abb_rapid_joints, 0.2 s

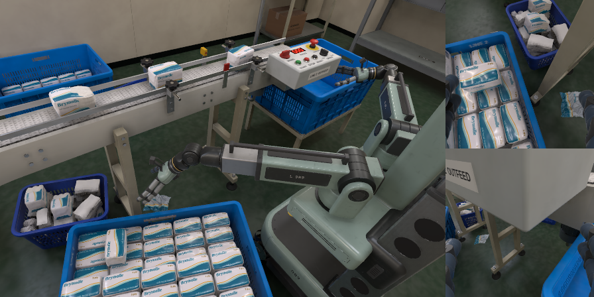R joints 55 95 41 74 -100 1, 482 -388 760, 70 66 -28, 69 -72 2, 126, tips 0 -75 146, 12 74 147, -12 74 147. L joints 42 84 93 -8 -43 97, 532 635 553, 42 51 -75, 73 -68 -6, 126, tips 0 75 145, 12 -74 146, -12 -74 146. Torso joints 281. Camera -90 885 1389, 52 -51 -69, -62 -78 11
T_ROB_R: MoveAbsJ [55.4,94.7,41.4,74.4,-99.6,0.9], vmax, fine, tool0;
T_ROB_R: g_MoveTo 126.1;
T_ROB_R: Set_thumb [0.0,-74.9,145.6];
T_ROB_R: Set_index [11.5,73.6,146.7];
T_ROB_R: Set_middle [-11.5,73.6,146.7];
T_ROB_L: MoveAbsJ [41.9,84.0,93.1,-8.2,-43.5,97.4], vmax, fine, tool0;
T_ROB_L: g_MoveTo 126.1;
T_ROB_L: Set_thumb [0.0,75.2,145.3];
T_ROB_L: Set_index [11.5,-73.8,146.3];
T_ROB_L: Set_middle [-11.5,-74.0,146.3];
Set_torso [281.2];

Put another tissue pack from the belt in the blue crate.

T_ROB_L: MoveAbsJ [40.0,89.8,59.6,-0.5,-49.6,86.3], vmax, fine, tool0;
T_ROB_L: Set_index [11.5,-73.9,146.2];
T_ROB_L: Set_middle [-11.5,-74.3,146.3];
